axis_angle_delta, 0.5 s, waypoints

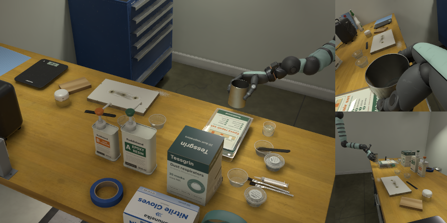R 418 -347 128, 78 -27 -56, -34 -94 -2, 62, tips 15 10 124, 24 86 126, 5 89 125, -15 89 122, -35 81 109. Base. Camera 1783 -21 1093, -72 -34 -61, -43 90 1

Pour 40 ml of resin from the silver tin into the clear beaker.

position: 0.0 0.0 0.0; gripper: 4.7; thumb: 0.3 4.3 -1.2; index: -0.1 -1.7 -0.1; middle: 0.0 -2.2 -0.3; ring: 0.0 -0.6 0.0; little: 0.1 0.0 0.0
base: 0.1 -0.7 0.0
